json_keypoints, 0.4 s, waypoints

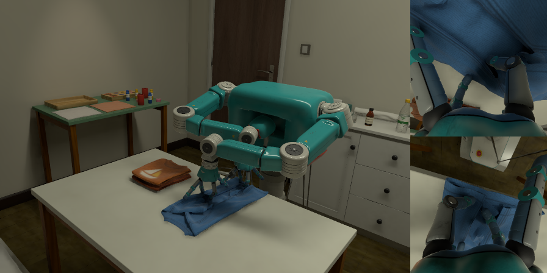R 257 5 18, -3 -7 -100, 47 88 -7, 19, tips 0 -17 123, 93 0 112, 0 16 122, -96 0 109. L 446 -29 23, -3 -10 -99, 24 96 -10, 39, tips 0 26 123, 96 0 108, 0 -26 123, -97 0 108. Base. Camera 1294 719 655, -70 -63 -33, -68 73 3
{"right": {"points": [260.7, 13.1, 137.6, 247.9, -12.4, 19.4, 266.6, 22.1, 16.5], "thumb": [0.0, -16.8, 122.8], "index": [92.8, 0.0, 111.6], "middle": [0.0, 16.0, 122.1], "ring": [-95.8, 0.0, 109.0]}, "left": {"points": [449.3, -16.8, 142.4, 453.4, -0.5, 20.0, 439.0, -57.2, 26.1], "thumb": [0.0, 25.9, 123.0], "index": [96.2, 0.0, 108.5], "middle": [0.0, -26.2, 123.0], "ring": [-96.5, 0.0, 108.2]}, "base": [0.0, 0.0, 0.000]}

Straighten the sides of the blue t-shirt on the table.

{"right": {"points": [259.7, 10.4, 138.0, 252.3, -3.4, 18.6, 261.8, 14.2, 17.6], "thumb": [0.0, -7.8, 118.6], "index": [87.2, 0.0, 116.1], "middle": [0.0, 3.3, 116.9], "ring": [-87.6, 0.0, 115.6]}, "left": {"points": [447.2, -22.9, 142.6, 451.5, -5.6, 20.4, 437.2, -62.0, 25.8], "thumb": [0.0, 26.2, 122.5], "index": [96.6, 0.0, 108.2], "middle": [0.0, -26.2, 122.8], "ring": [-95.6, 0.0, 108.7]}}
